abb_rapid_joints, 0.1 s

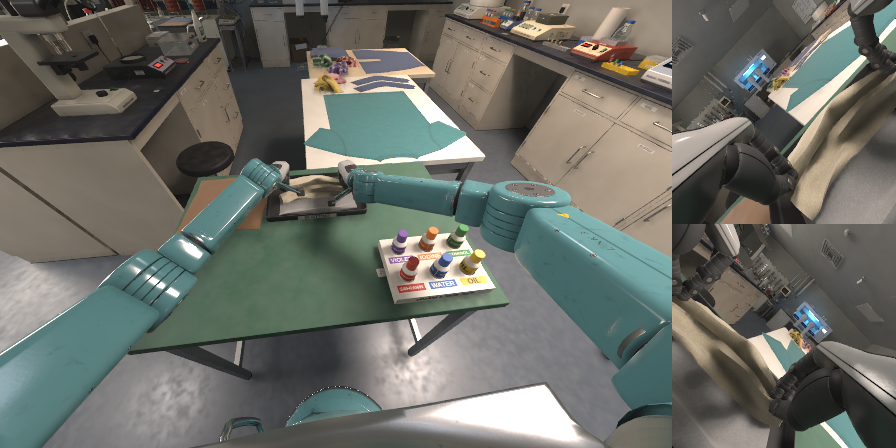R joints 78 21 -92 69 11 -45 80, 710 -116 859, 41 -1 -91, 91 9 40, 1, tips 16 40 123, 21 53 125, 4 60 124. L joints 62 4 -48 54 9 -49 36, 722 72 858, 28 0 -96, -95 13 -27, 0, tips 12 -43 122, 19 -49 125, 4 -56 124. Torso joints 283. Base. Head -8 50. Camera 154 -11 1334, 64 -9 -77, -14 -99 0
T_ROB_R: MoveAbsJ [77.6,21.3,-91.8,68.7,10.9,-45.1,79.9], vmax, fine, tool0;
T_ROB_R: g_MoveTo 1.2;
T_ROB_R: Set_thumb [15.7,40.4,122.6];
T_ROB_R: Set_index [21.0,53.5,124.6];
T_ROB_R: Set_middle [4.5,59.7,123.8];
T_ROB_L: MoveAbsJ [62.4,4.2,-47.8,54.2,9.0,-48.9,36.4], vmax, fine, tool0;
T_ROB_L: g_MoveTo 0.0;
T_ROB_L: Set_thumb [12.2,-43.0,122.3];
T_ROB_L: Set_index [19.0,-48.9,125.1];
T_ROB_L: Set_middle [4.2,-56.1,123.7];
Set_torso [283.2];
Set_base [0.0,0.0,0.0];
Set_head [-8.0,50.0];

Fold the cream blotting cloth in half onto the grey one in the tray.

T_ROB_R: MoveAbsJ [78.1,22.1,-93.7,70.8,13.0,-46.0,80.6], vmax, fine, tool0;
T_ROB_R: g_MoveTo 0.0;
T_ROB_R: Set_thumb [17.2,51.6,118.7];
T_ROB_R: Set_index [19.8,43.9,120.6];
T_ROB_R: Set_middle [4.5,58.6,123.4];
T_ROB_L: MoveAbsJ [61.6,4.7,-47.8,55.7,10.1,-51.0,35.9], vmax, fine, tool0;
T_ROB_L: Set_thumb [17.0,-54.8,117.9];
T_ROB_L: Set_index [19.6,-38.0,120.7];
T_ROB_L: Set_middle [4.4,-53.8,122.7];
Set_head [-8.1,50.0];
